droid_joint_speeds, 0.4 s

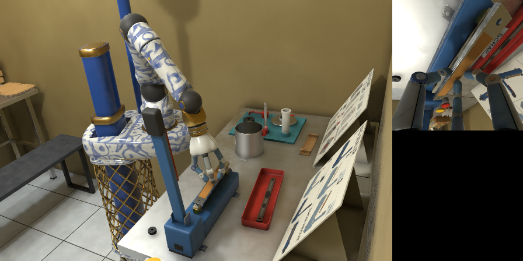R joints 88 29 37 113 -27 28 -17, 337 -410 914, 22 -21 -95, 92 -28 28, 23, tips 0 -22 146, 15 15 146, -13 7 143. Torso joints 513. Base. Camera 476 -1286 1533, -17 88 -45, 98 15 -10

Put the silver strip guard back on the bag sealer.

[-0.11, -0.04, -0.11, 0.05, -0.10, -0.09, 0.12, 0.94, 0.000, 0.000, 0.000, 0.000, 0.000, 0.000, 0.000, 0.000, 0.000, 0.000, 0.000, 0.000, 0.000]
